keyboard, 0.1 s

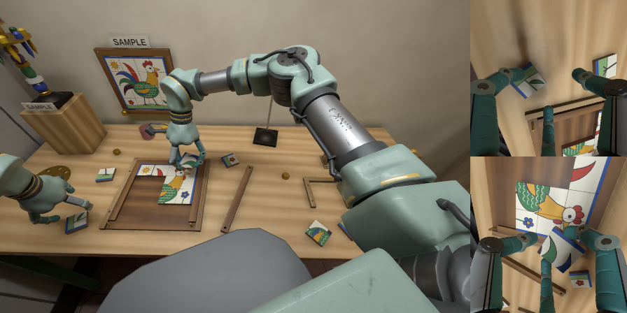R -162 468 404, -9 97 -22, 38 24 89, 49, tips 0 -26 144, 33 14 146, -33 14 146. L -481 507 276, -11 96 25, -40 -27 87, 77, tips 0 46 147, 41 -24 147, -40 -24 147. Base. Head -21 47. Camera 570, 0 73 68, 100 0 0

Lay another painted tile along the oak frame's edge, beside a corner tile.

R> a22 f10 s5 i1 q5 x15 L> x1
